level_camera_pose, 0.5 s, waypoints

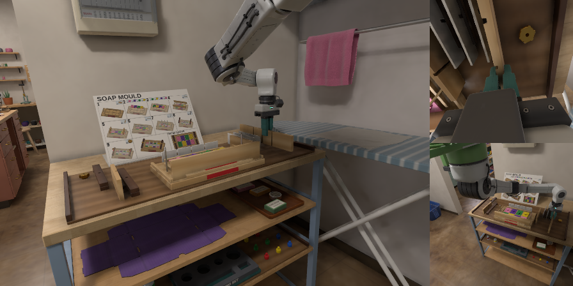R 209 244 1033, 0 100 0, 86 0 50, 12. Base. Camera 1162, -1 26 97, 100 5 0
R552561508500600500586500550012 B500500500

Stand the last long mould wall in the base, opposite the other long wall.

R549546507500600500582500557000
